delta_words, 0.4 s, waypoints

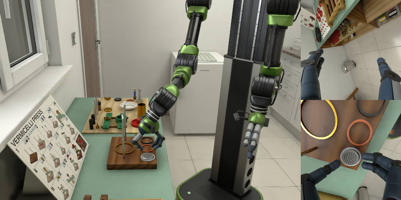R -5 618 976, -4 100 0, 90 4 43, 44, tips 0 -31 129, 12 31 131, -12 31 131. L 365 516 819, -34 70 -63, 33 71 62, 126, tips 0 75 145, 12 -74 147, -12 -74 147. Base. Camera 683, 0 37 93, 100 -1 0

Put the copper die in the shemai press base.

R left 15 up 38 away 169 cw 17 open 11t500494506i500505505m500505505 L up 1 away 1 tipaway 0m500499500 B500500500
